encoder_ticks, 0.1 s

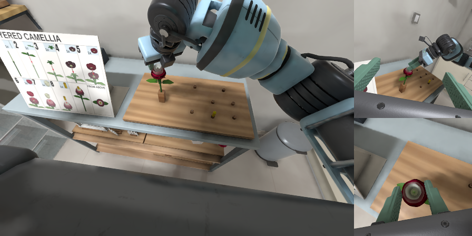R joints 118 2 -70 89 -122 84 45, 565 122 208, 47 35 -81, 59 -80 0, 40. L joints 33 55 51 127 -60 69 -15, 396 367 367, 64 -77 -7, -76 -64 7, 110. Torso joints 321. Base. Camera 210 9 447, 53 7 -85, 13 -99 0
3389,2074,1251,3061,663,3008,2562,40,2420,2671,2632,3488,1362,2834,1876,110,321,0,0,2048

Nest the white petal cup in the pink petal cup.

3403,2079,1263,3070,674,3026,2567,40,2420,2671,2632,3489,1362,2833,1877,110,321,0,0,2048
